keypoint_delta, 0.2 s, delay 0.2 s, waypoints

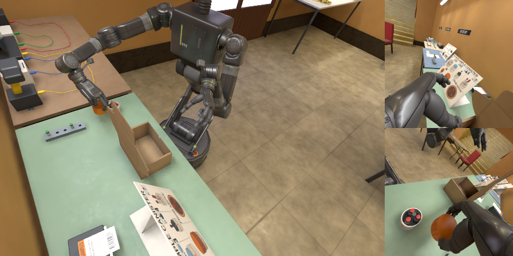R -365 729 720, 0 100 0, 89 0 -46, 57, tips 15 11 124, 24 83 125, 6 83 125, -10 43 56, -22 42 51. L 71 554 527, -64 56 -52, -57 10 81, 82, tips 15 2 124, 24 -95 126, 6 -96 125, -10 -40 66, -22 -39 60. Base. Camera 1648, 11 76 65, 99 -14 0

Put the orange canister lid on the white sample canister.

R510499510511500487491500515t501520497i499489499m500489498r500500500l501500501 L429537526498500563447503537t500500501i500500500m500500500r500501500l500500500 B500500500
